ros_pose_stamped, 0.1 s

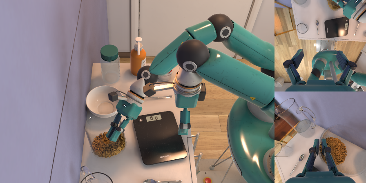R 680 89 152, 50 65 -57, 65 -72 -25, 8. L 479 163 369, 0 0 -100, 0 -100 0, 96. Camera 609 687 1114, -1 -64 -77, -100 0 1
right_pose: {position: {x: 0.6796, y: 0.0889, z: 0.1517}, orientation: {x: -0.845, y: -0.263, z: -0.381, w: 0.267}}
right_gripper: {position: 0.0082}
left_pose: {position: {x: 0.4795, y: 0.1634, z: 0.3692}, orientation: {x: 1.000, y: 0.000, z: -0.001, w: 0.001}}
left_gripper: {position: 0.0960}

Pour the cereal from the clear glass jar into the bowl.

right_pose: {position: {x: 0.6844, y: 0.0769, z: 0.1680}, orientation: {x: -0.848, y: -0.200, z: -0.383, w: 0.307}}
right_gripper: {position: 0.0000}
left_pose: {position: {x: 0.4794, y: 0.1633, z: 0.3693}, orientation: {x: 1.000, y: 0.000, z: 0.000, w: 0.001}}
